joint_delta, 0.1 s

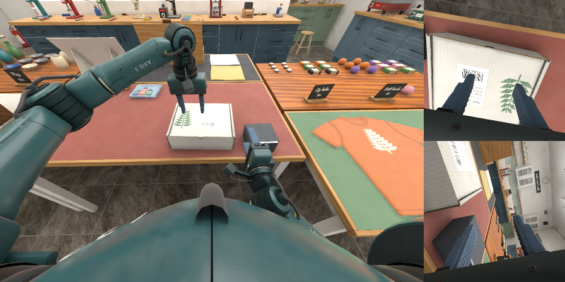R joints -5 26 -43 137 -51 -58 -32, 419 -121 156, 100 3 -8, 8 -1 100, 55. L joints 84 19 -71 79 -99 102 55, 527 68 196, 3 -5 -100, 5 100 -4, 57. Torso joints 376. Base. Head 0 49. Camera 107 0 501, 66 0 -75, 0 -100 0

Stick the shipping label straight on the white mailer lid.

R481522512511492512520505 L511570492588532494514505 T504
